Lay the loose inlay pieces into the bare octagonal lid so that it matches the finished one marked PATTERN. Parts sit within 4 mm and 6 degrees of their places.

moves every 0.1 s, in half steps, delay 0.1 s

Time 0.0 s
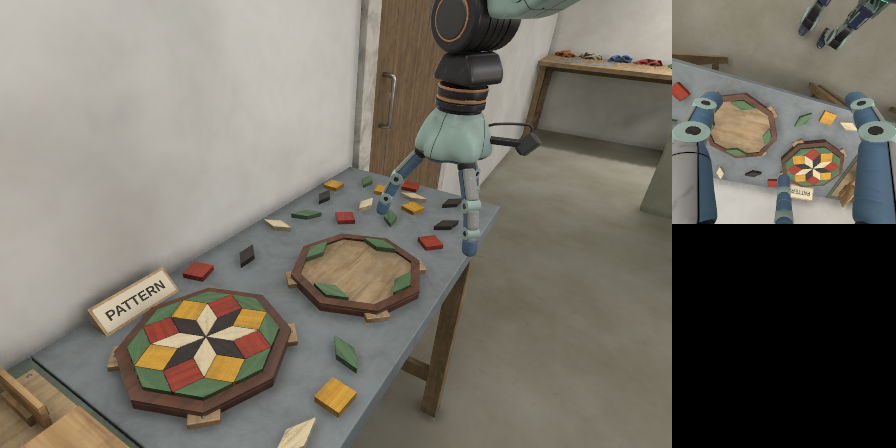C529 R540570383500600499429500430142t500418647i571541647m429541647e582471316

hold
R500508500
R501522498e500522500
R501540498e501542498
R503550497e500554498
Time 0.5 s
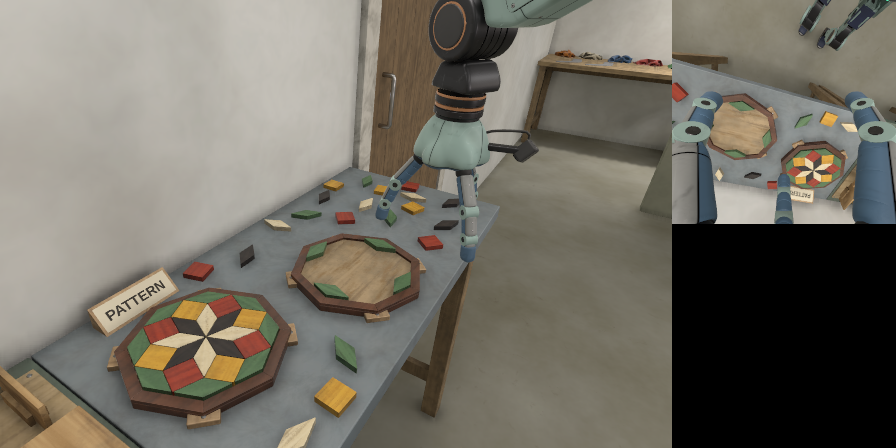C529 R540574383501600499429500430142t500418647i571541647m429541647e581472317

R502544500e500548500
R499540502e500544500
R497536503e500542498
R498532500e501542498
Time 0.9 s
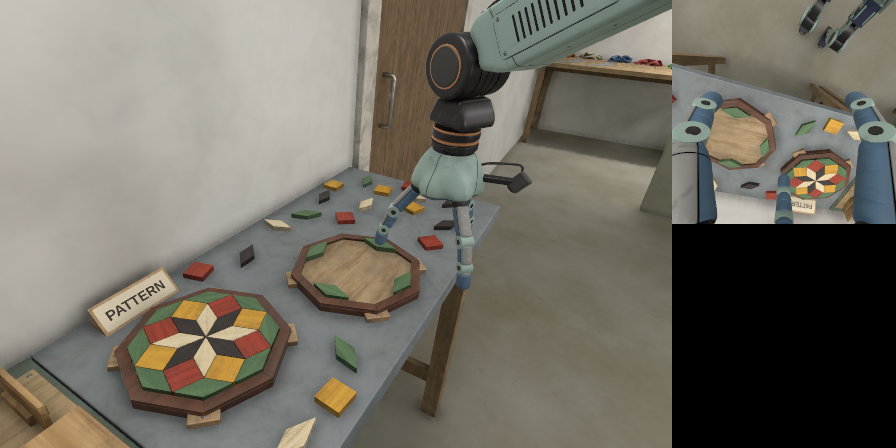C529 R540584383501600499429500430142t500418647i571541647m429541647e581483316

R500522500e503538495
hold
hold
hold
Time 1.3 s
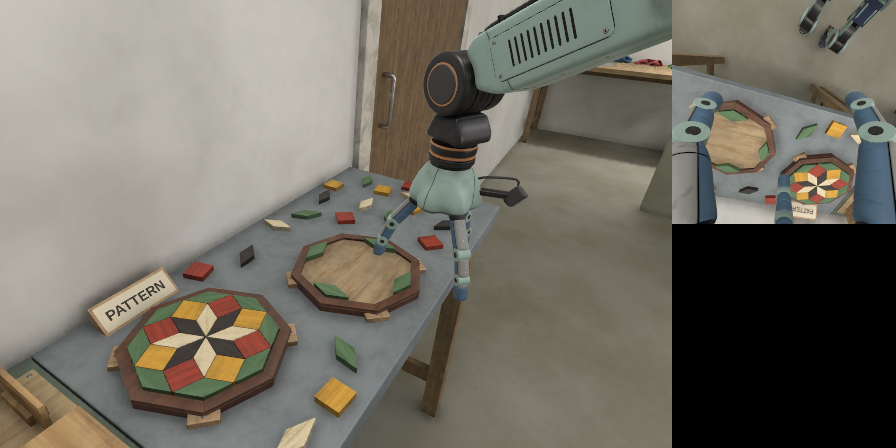C529 R540587383500600499429500430142t500418647i571541647m429541647e582490315

hold
hold
R500500500
hold
hold
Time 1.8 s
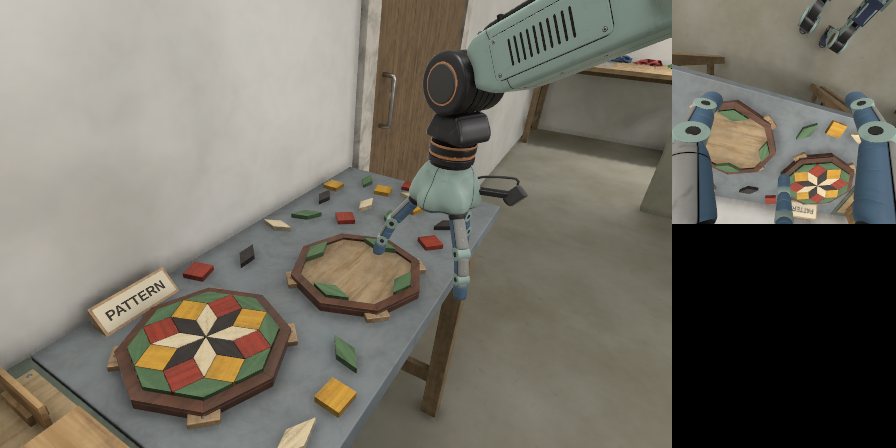C529 R540587383500600499429500430142t500418647i571541647m429541647e582490316

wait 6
R485502500500506500500t500508500i493496500m507496500
R469502502500514500500t500512500i490494500m510494500
R441504503500526500500t500511500i490495500m510495500
R416508503500536500500t500508499i491495499m509495499
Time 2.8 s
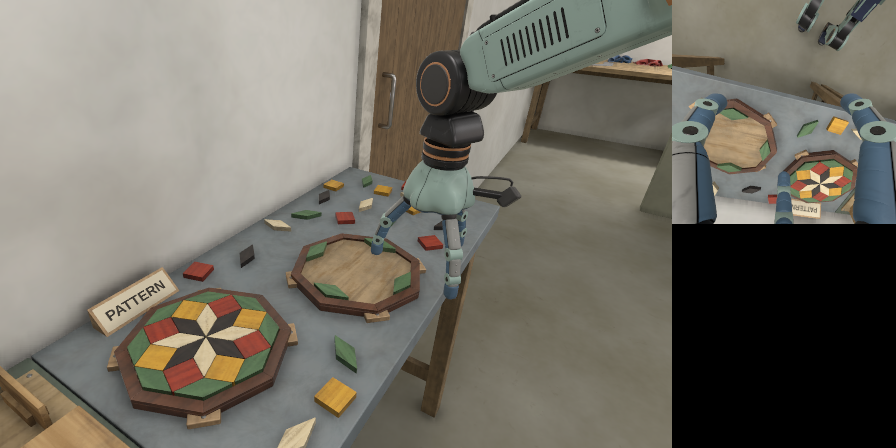C529 R537588383501600499425500433133t500425647i564537647m436537647e581490317

R404508504500542502500t500506500i491495500m509495500
R408508503500540502500t500505500i491494500m509494500
R432506501500530502500t500506500i490494500m510494500
R459504500500520502500t500507500i490494500m510494500
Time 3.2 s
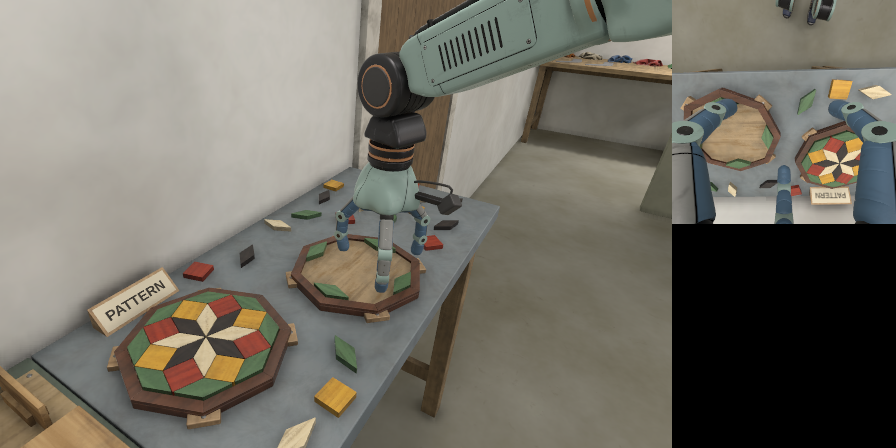C529 R516589383501600500408501460108t500435647i552530647m448530647e570496324

R482500501t500508500i490494500m510494500
Rt500508500i490494499m510494499
Rt500508500i490494495m510494495
Rt500508500i490494491m510494491
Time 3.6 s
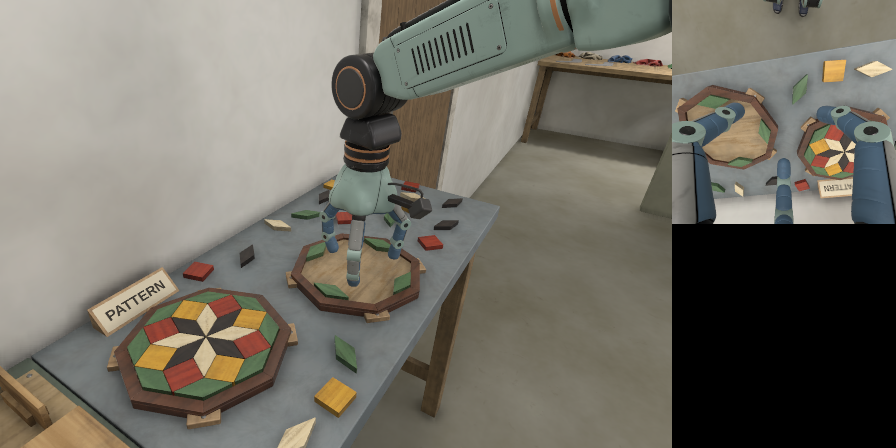C529 R513589384500600500406500466086t500444647i542524647m458524647e569497325

Rt500509500i490494487m510494487
Rt500511495i496498494m504498494
Rt500512492i497498495m503498495
Rt500512489
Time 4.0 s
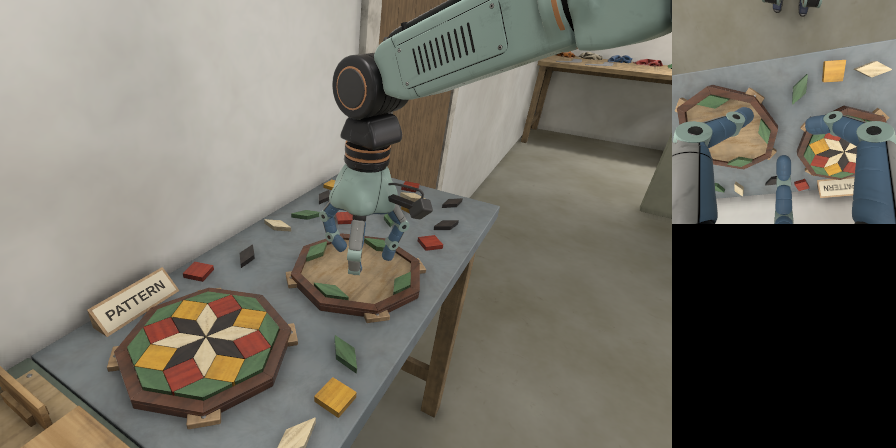C529 R513590384500600500406500465059t500455646i529517635m471517635e569497325

Rt500509493i497499498m503499498 B503497500
Rt500507500i492496496m508496496 B506493500
Rt500498503i500500499m500500499 B510489500
R501502504t500499498 B515485500
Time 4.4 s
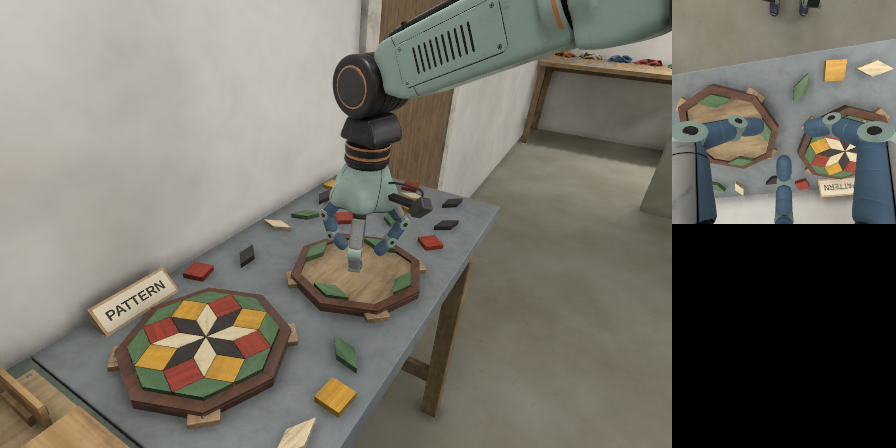C529 R513589386500600500406500465043t500469638i525514632m475514632e569497328

Rt500500494 B519481500
B522477500
B524474500
B527472500
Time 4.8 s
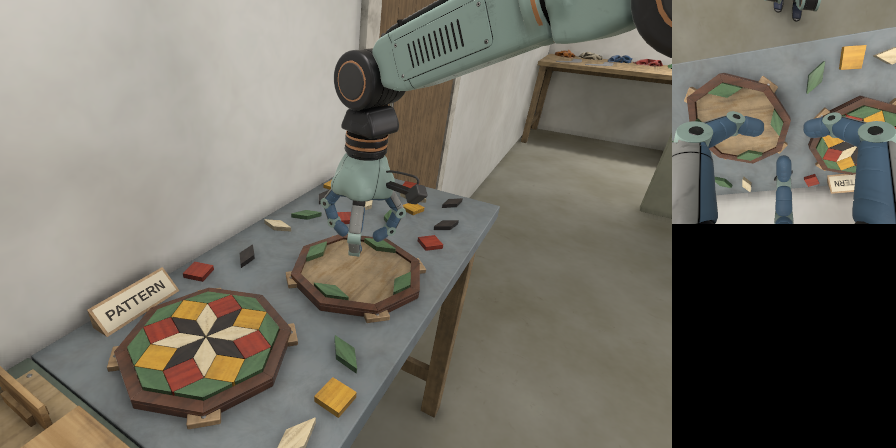C529 R513590396500600500406500465048t500468633i528516632m472516632e569497338

B529470500
B532467500
B534464500
B535463500
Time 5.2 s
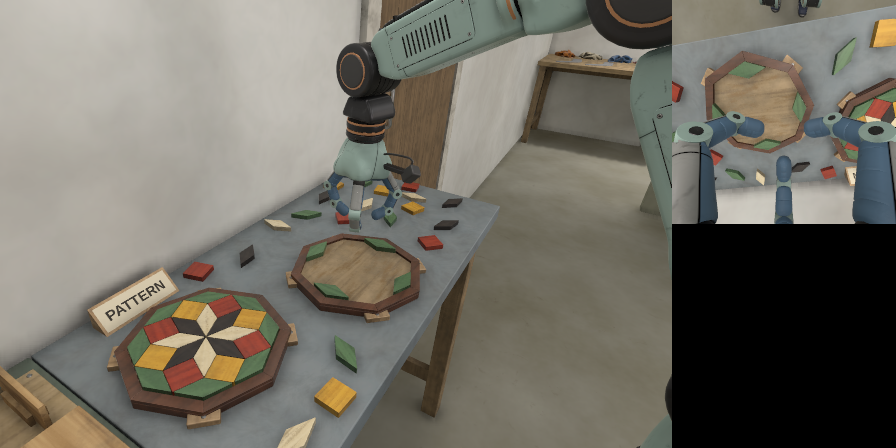C529 R514590414500600500406500465048t500468632i528516632m472516632e570497356

B536462499
B537462499
B537461500
B536462500
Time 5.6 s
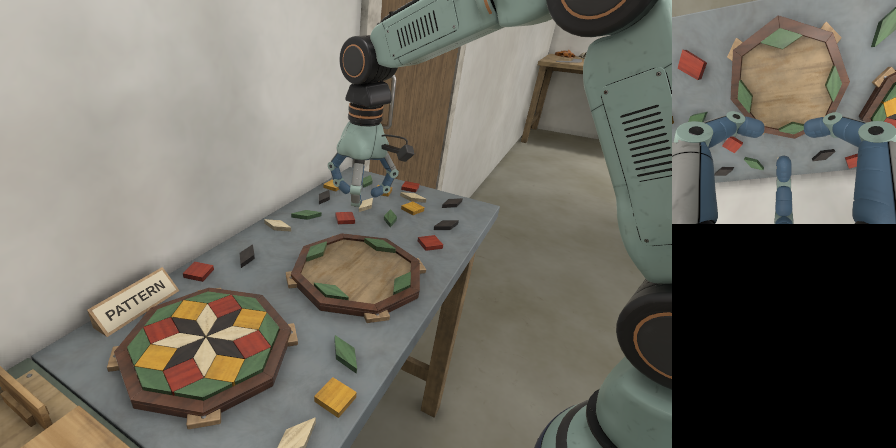C529 R515590437500600500406500465048t500468632i528516632m472516632e571497379

B535463500
B534464500
B532466500
B530469500
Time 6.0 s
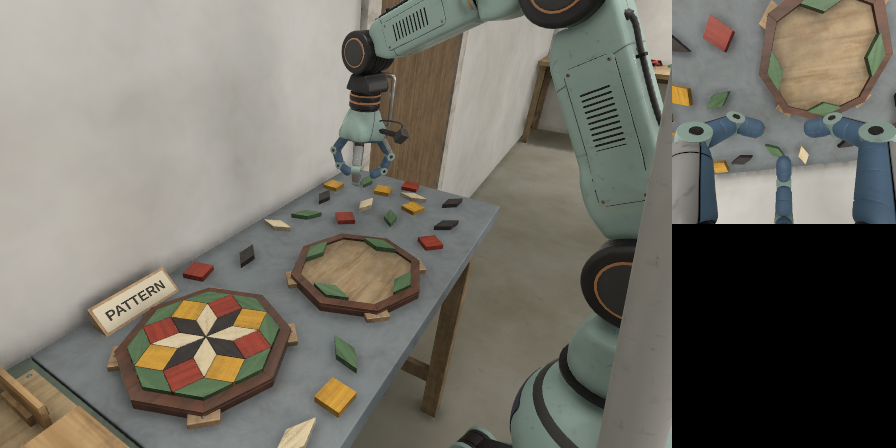C529 R516590460500600500406500465048t500468632i528516632m472516632e572497401

B528471500
B525474500
B522477500
B518481500
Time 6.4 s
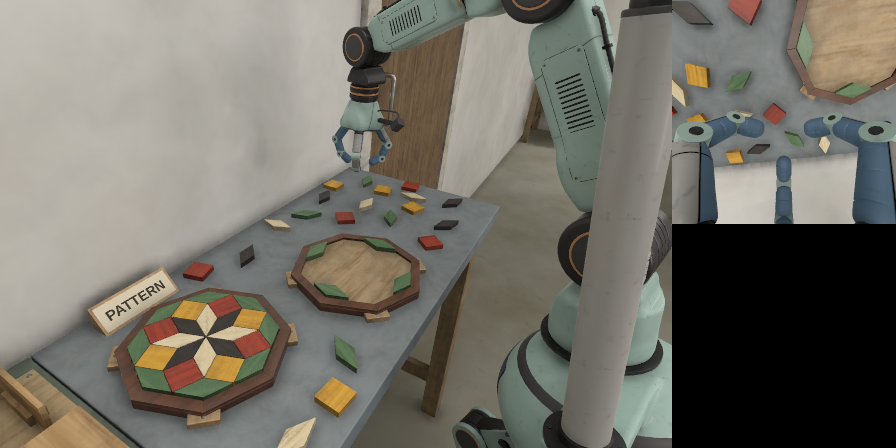C529 R516590478500600500406500465048t500468632i528516632m472516632e573497418

B514485500
B510489500
B507493500
hold
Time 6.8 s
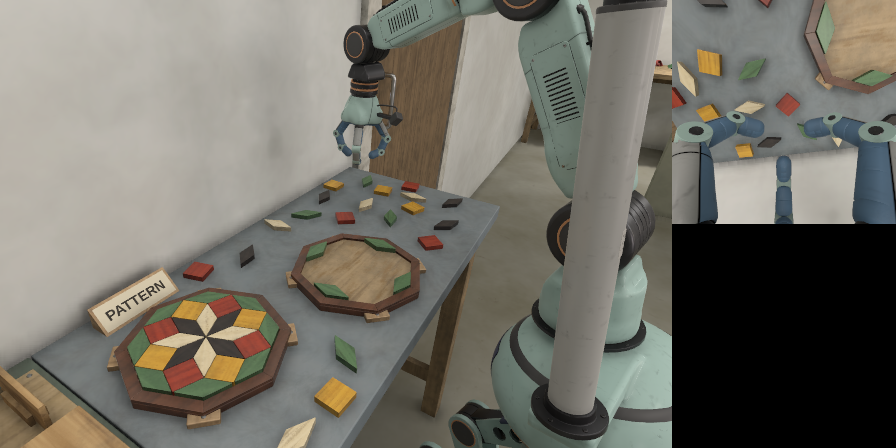C529 R517590487500600500406500465048t500468632i528516632m472516632e573497428

hold
hold
hold
hold
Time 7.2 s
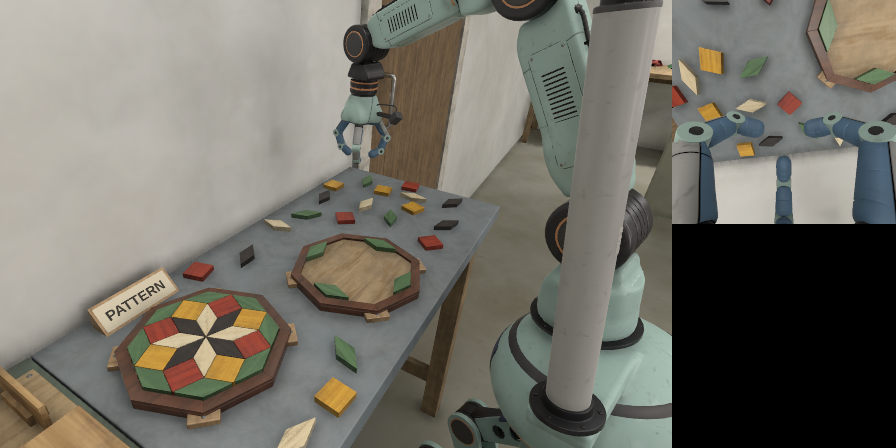C529 R517590488500600500406500465048t500468632i528516632m472516632e573497429

hold
hold
R498502486
R495506466
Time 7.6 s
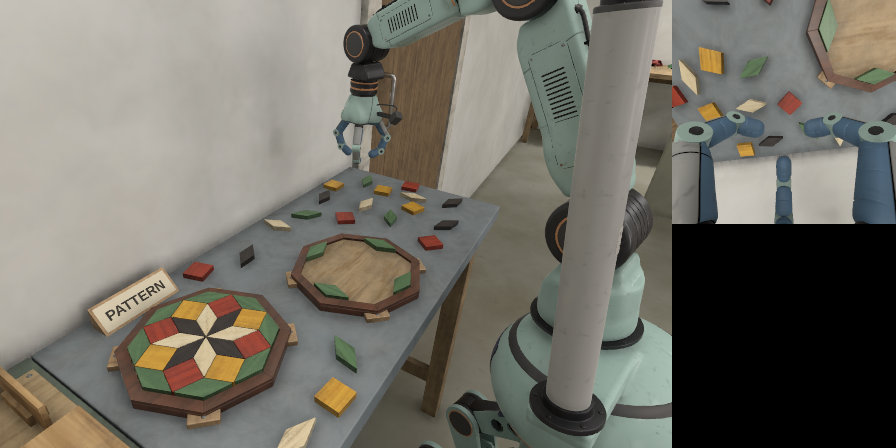C529 R517590488500600500406500465048t500468632i528516632m472516632e573497429

R488514429
R482520395
R479522377
R480524373
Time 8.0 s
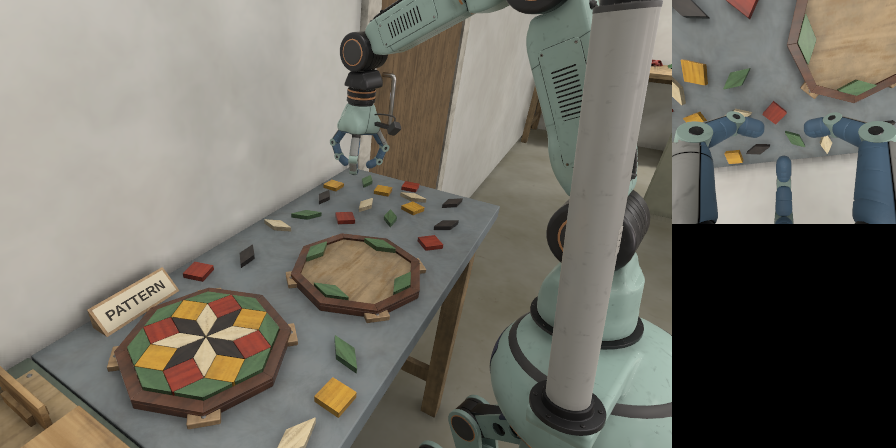C529 R514593474500600500406500465048t500468632i528516632m472516632e575494423

R480524371
R480524371
R480524371
R480524371
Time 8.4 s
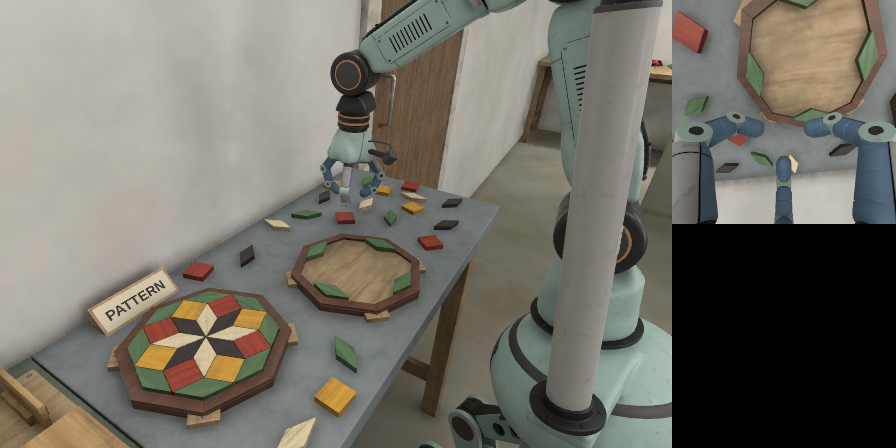C529 R510598446500600501406501465048t500468632i528516632m472516632e578491415

R480526371
R478526372496500501500
R477526370
R477524370
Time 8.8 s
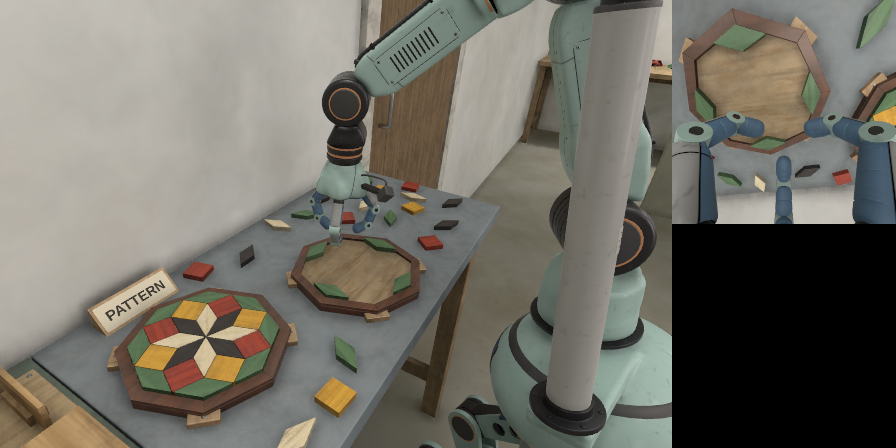C529 R506603418500600501406501465048t500468632i528516632m472516632e577490410

R479524369
R479526369
R479526369
R477526370
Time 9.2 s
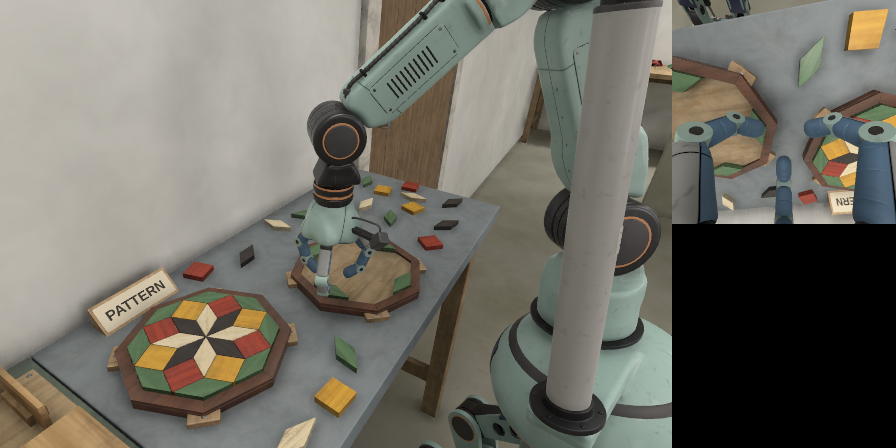C529 R502608391500600501406500465048t500468632i528516632m472516632e569492404

R478524372
R477526370
R477534370
R478542373
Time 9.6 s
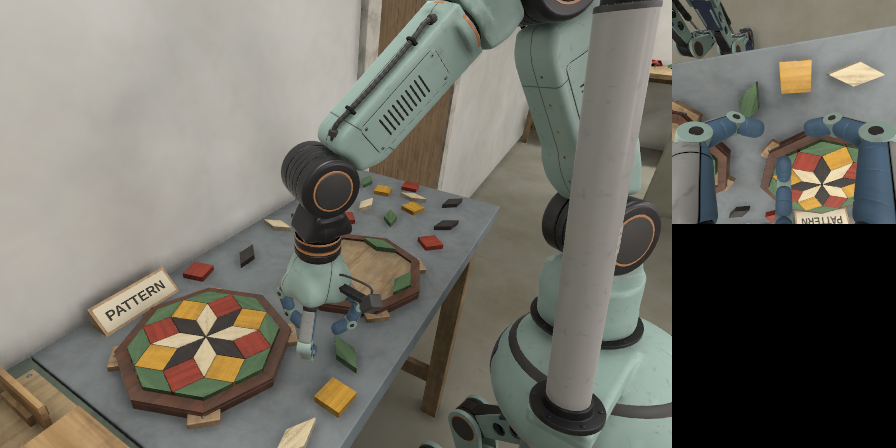C529 R498614363500600501406500465048t500468632i528516632m472516632e558497393

R482544387
R485544407
R489536441
R493526471
